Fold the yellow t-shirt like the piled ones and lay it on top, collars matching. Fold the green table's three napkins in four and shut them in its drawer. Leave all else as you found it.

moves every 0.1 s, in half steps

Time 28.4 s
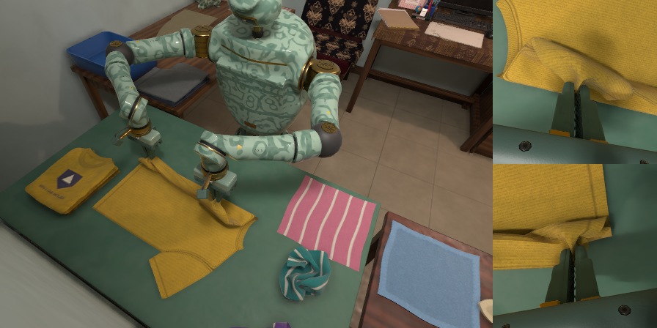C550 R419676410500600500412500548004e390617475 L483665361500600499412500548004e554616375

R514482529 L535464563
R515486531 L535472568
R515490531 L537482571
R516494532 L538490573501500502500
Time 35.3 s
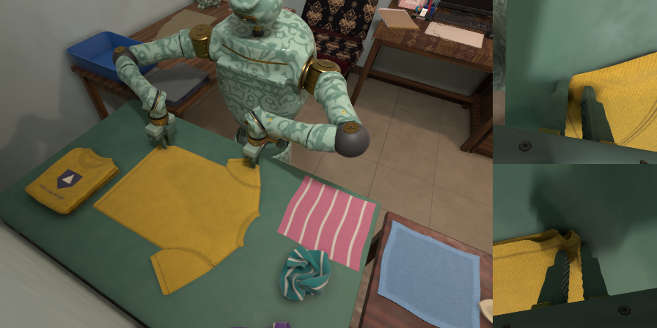C550 R425689434500600499548501588014e384631493 L513689413500600499452499413016e571615374

R496506493 L496504493
R497504495502500499495 L496504493500500500495
R496506493500500500495 L497504492500500500495
R496506493 L497504492
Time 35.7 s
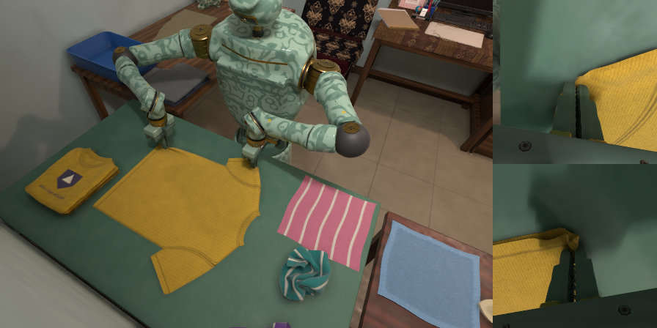C550 R424689433500600500548500588004e385631493 L512689411500600500451500413002e571615374

hold
hold
hold
hold
R496500498502500499500 L497490492
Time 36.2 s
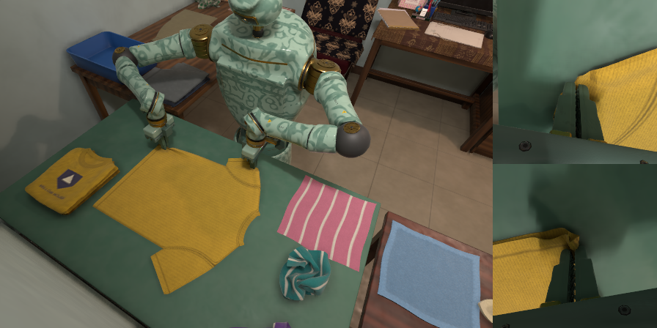C550 R424689432500600500548500588004e385631492 L512689411500600500451500413002e571615374

R498494497 L494476487502498499500
R497488495 L491466487
R498484497502500499500 L490460485502500499500
R497482495 L490456481
